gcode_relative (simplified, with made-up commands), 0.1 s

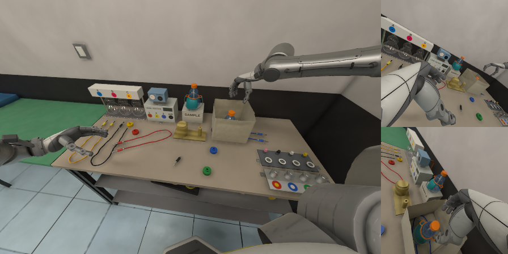R 615 -438 282, 0 0 -100, 97 24 0, 59, tips 12 13 134, 25 88 136, 7 88 135, -11 89 132. L 571 226 223, -30 -87 -39, -95 32 0, 91, tips 10 2 133, 25 -104 136, 6 -105 135, -11 -106 132. Base. Head -18 42. Camera 135 -26 608, 71 -23 -67, -31 -95 0

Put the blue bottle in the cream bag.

T1 G91 G1 X-11.9 Y4.0 Z2.9 A0.0 B0.0 C0.0 S58.9
T2 G91 G1 X0.0 Y0.0 Z0.0 A0.0 B0.0 C0.0 S90.8
